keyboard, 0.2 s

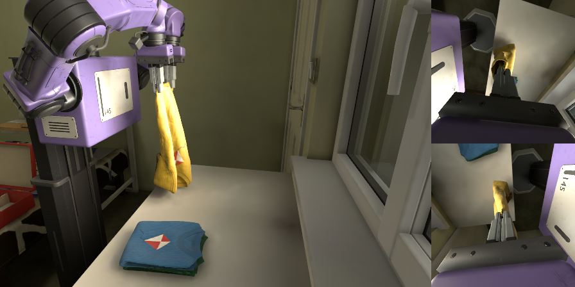R -173 108 808, 1 100 9, -99 0 14, 4. L -155 112 929, -2 100 -9, 99 0 -14, 3. Base. Camera 1258, 0 33 94, 100 -1 0

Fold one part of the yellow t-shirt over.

R> a15 w1 x3 L> a14 w3 x3
